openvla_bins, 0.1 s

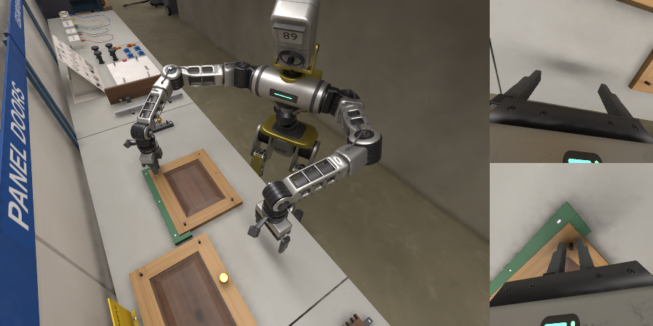R -387 26 1046, -1 68 73, -5 -73 68, 22. L 80 226 763, -1 68 73, -54 -62 57, 110. Base. Camera 825, 1 -68 -73

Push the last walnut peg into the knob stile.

128 121 124 128 128 128 52 128 128 128 128 128 128 255 128 128 128
